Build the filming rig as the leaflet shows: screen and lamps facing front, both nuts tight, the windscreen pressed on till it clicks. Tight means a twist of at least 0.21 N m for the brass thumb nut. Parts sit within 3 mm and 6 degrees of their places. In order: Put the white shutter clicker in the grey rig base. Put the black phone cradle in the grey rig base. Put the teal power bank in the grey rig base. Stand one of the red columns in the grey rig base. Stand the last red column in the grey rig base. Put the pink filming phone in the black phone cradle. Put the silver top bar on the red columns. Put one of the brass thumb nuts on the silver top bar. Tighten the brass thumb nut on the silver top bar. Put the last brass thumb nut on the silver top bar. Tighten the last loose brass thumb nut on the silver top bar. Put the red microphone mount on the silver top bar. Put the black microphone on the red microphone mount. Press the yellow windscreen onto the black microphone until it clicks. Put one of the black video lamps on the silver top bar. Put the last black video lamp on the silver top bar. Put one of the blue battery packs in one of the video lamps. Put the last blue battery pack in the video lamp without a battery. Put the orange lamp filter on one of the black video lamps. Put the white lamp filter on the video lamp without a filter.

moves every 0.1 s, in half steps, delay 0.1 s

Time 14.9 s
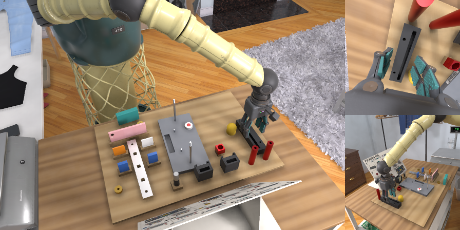C547 R569706424500600500405500468056e468584440

R500538503
R500542503
R500530500
R499516499
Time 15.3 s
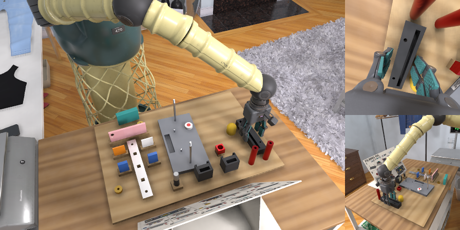C547 R569713424500600500405500468056e469588440

R500506500501500499460
R500500500501500499460
R499498501500500500460
R500498500500500500460
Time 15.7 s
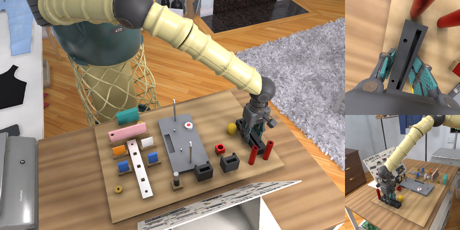C547 R569714424501600501405501468040e469590439

R500498500500500500490
R500484500500500500490
R500466500500500500490
R500440500e486464499
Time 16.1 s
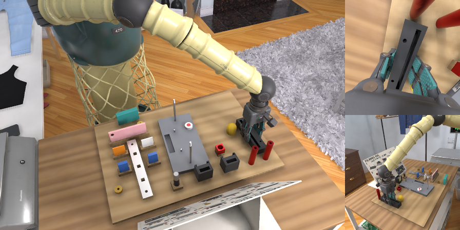C547 R569713424501600501405501468040e469589439

R496420501500498500500e480452499
R486426499500482500500e472450493
R470448500501462501500e464460481
R451468496501438501500e451468463
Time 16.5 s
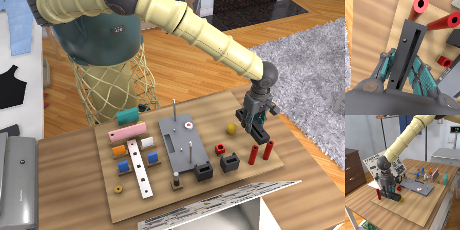C547 R567698424501600500409501459040e465579439

R437480495500420500500e438472451
R427488496500410500500e431480444
R425492497501406501500e430488442
R427496496501406501500e431494444
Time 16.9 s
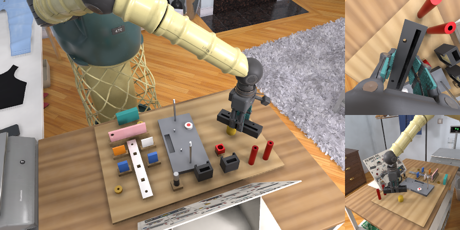C547 R553694423501600500449501414040e452573430

R428500494501406501500e431500446
R427502493500408500500e429504448
R427504496500406500500e428508449
R427504496500406500500e428510452
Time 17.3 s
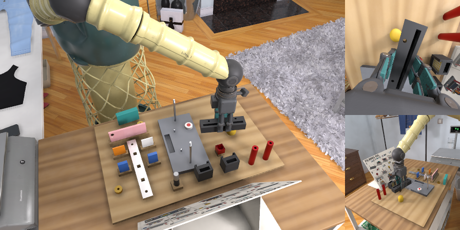C547 R537695422501600500516500401040e437572418

R427506496501406501500e429512456
R427508496500406503500e430516458
R427510496499408501500e430518460
R427512496500408500500e429520462
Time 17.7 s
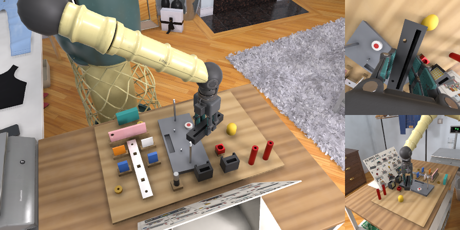C547 R521696421500600500576500436040e421574408

R427512496501406501500e430520466
R429514496501408501500e432522469
R434520498501414501500e438524472
R449522497500436500500e456522480
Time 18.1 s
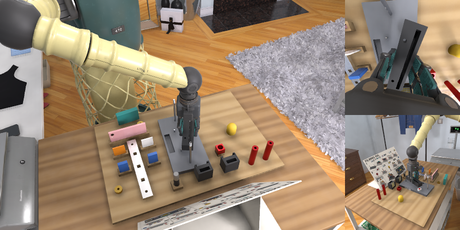C547 R504700420501600500600499506040e403580399

R468522497500460500500
R486512499501480501500
R496504501
hold
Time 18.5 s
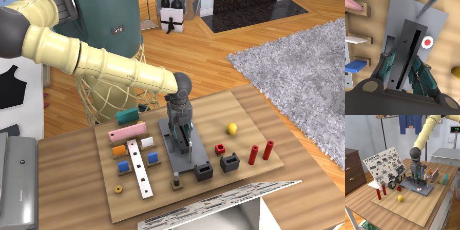C547 R500703419500600501597499525040e399582398

hold
hold
R500502500497500500500
R500508497
R500510500499500499500
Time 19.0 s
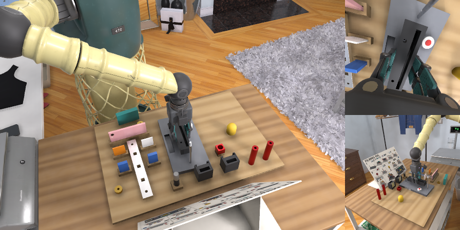C547 R499704419500600500597500525040e400582398

R500508500
R500508500
R501506501
R501508501
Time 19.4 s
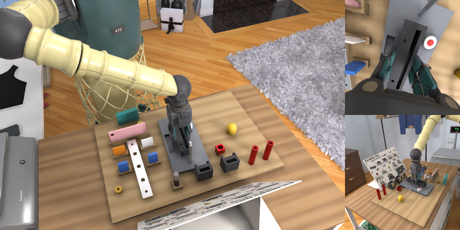C547 R499706419501600500597499525040e400583397

R500508500
R500508500
R500508500
R500510500
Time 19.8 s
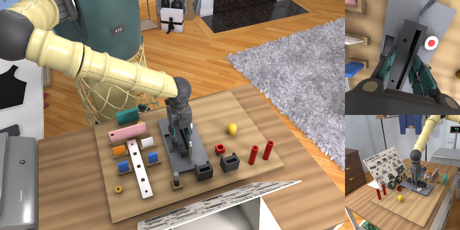C547 R500708419501600500597499525040e401584397

R499508501
R499504501
R501500501
hold
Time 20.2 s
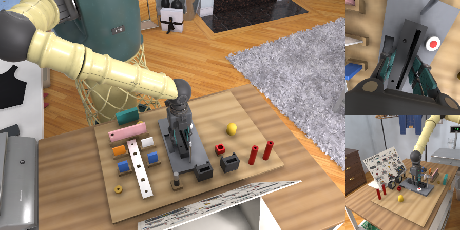C547 R499710419501600500597499525040e401585397

hold
R500500500500500500514
R500500500500500500510e497506497
hold
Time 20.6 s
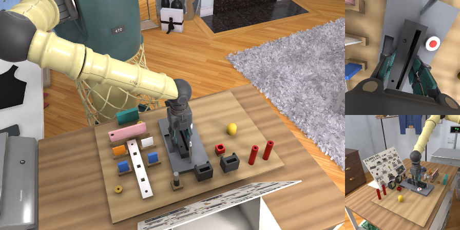C547 R499710419501600500597499525044e402585397

hold
R499498501
R499482501
R499464501
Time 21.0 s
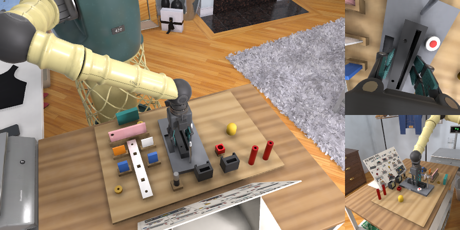C547 R499710419501600500597499525050e401585397

R496448504500506500500e481470506
R484444512500514500485e471466507
R456452526500532500500e456456507
R427464544500554500500e447448510
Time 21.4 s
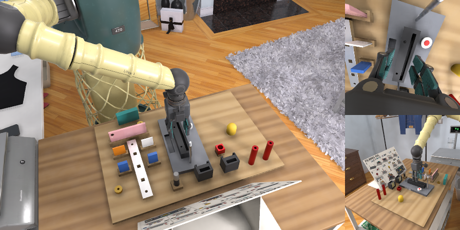C547 R495698422501600500599499513035e394577399

R408478556500568500500e443446514
R400488559501572501500e444450515
R399496561501574501500e445458514
R399500561501576501500e448462514
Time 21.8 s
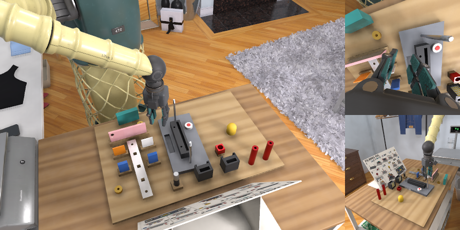C547 R474695434501600499592499462035e382566402

R396504560501576501500e451468514
R399506558501574501500e452472513
R406510557501570501500e457482509
R416514550501562501500e464492505
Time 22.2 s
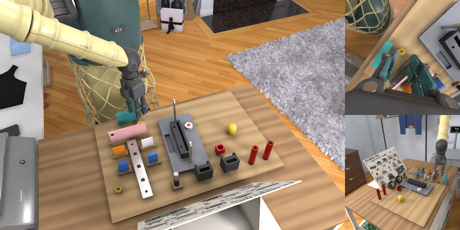C547 R455696445501600499564499423035e374561404

R443514535501542501500e479500500
R468514521501524501500
R487510509501510501500
hold
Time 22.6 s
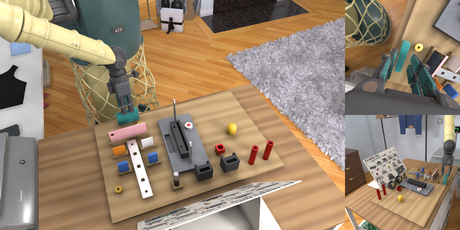C547 R444699451501600500540499408035e368560404

hold
hold
R501516499
R501532499499498501500
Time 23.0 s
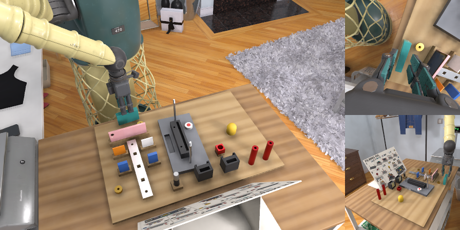C547 R444699451501600500540500408035e368560404

R501534499
R501524501
R501512501
R500504500500500500464
